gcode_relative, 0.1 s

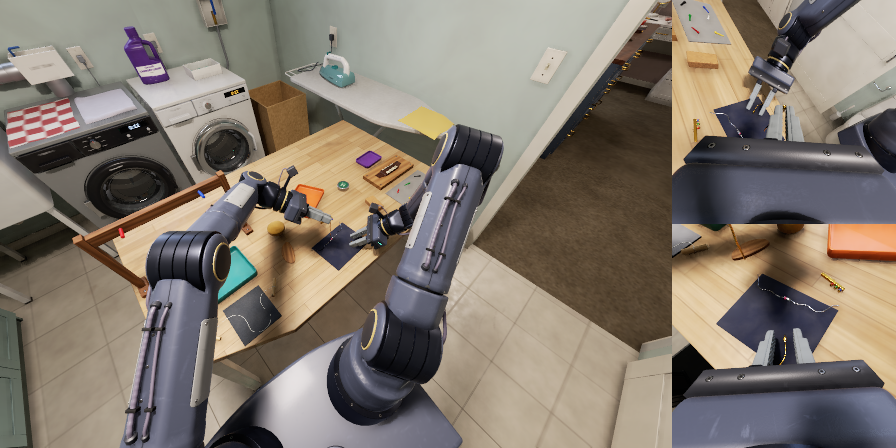R 403 -384 20, 49 56 -67, 76 -66 0, 26. L 430 -294 172, -57 -68 -47, -82 44 36, 4. Camera 35 -47 717, 51 -37 -78, -58 -82 0

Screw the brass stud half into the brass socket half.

T1 G91 G1 X-0.5 Y-0.4 Z-1.6
T2 G91 G1 X0.0 Y0.0 Z0.0 A0.0 B0.0 C0.0 S0.0
